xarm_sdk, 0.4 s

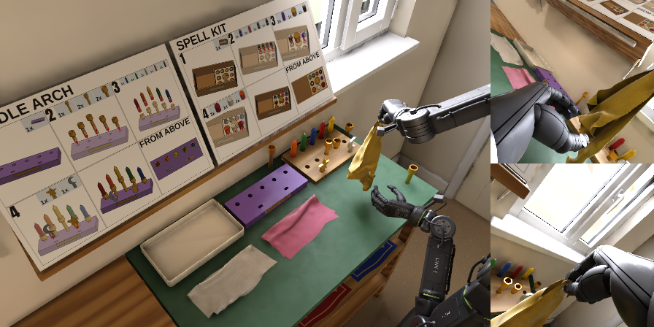R 547 7 332, 34 -26 -90, 71 -56 43, 0, tips 11 39 103, 19 43 106, 3 41 107, -11 38 102, -24 40 92. L 457 50 139, 88 -47 -9, -48 -88 0, 32, tips 13 -17 105, 18 -62 105, 3 -62 105, -11 -62 102, -23 -64 92. Base. Camera 120 905 1091, 53 -45 -72, -65 -76 0
right.set_servo_cartesian([547.1, 7.3, 331.7, 154.7, -0.3, 51.6])
right.set_gripper_position(0)
right.move_thumb(11.4, 39.1, 103.2)
right.move_index(18.6, 42.9, 105.7)
right.move_middle(2.5, 40.8, 106.9)
right.move_ring(-11.0, 38.0, 101.7)
right.move_little(-23.6, 40.0, 91.9)
left.set_servo_cartesian([457.2, 49.7, 138.9, -179.2, -85.1, -29.1])
left.set_gripper_position(338)
left.move_thumb(13.2, -17.1, 104.6)
left.move_index(17.6, -61.7, 105.4)
left.move_middle(3.3, -61.8, 105.3)
left.move_ring(-10.8, -62.4, 102.0)
left.move_little(-23.4, -64.0, 91.9)
base.move(0.0, 0.0, 0.0)

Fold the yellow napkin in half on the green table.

right.set_servo_cartesian([547.7, 7.2, 332.0, 154.8, -0.2, 51.7])
right.move_thumb(18.9, 75.5, 76.7)
right.move_index(14.2, 17.7, 91.7)
right.move_middle(5.6, 25.4, 96.9)
right.move_ring(-11.0, 37.9, 101.6)
right.move_little(-23.5, 40.0, 91.9)
left.set_servo_cartesian([457.3, 49.8, 138.7, -179.3, -85.0, -29.3])
left.set_gripper_position(341)
left.move_thumb(13.0, -16.6, 104.6)
left.move_index(17.7, -62.1, 105.4)
left.move_middle(3.3, -62.2, 105.4)
left.move_ring(-10.9, -62.7, 102.0)
left.move_little(-23.3, -64.7, 91.9)
base.move(0.0, -0.1, 0.0)
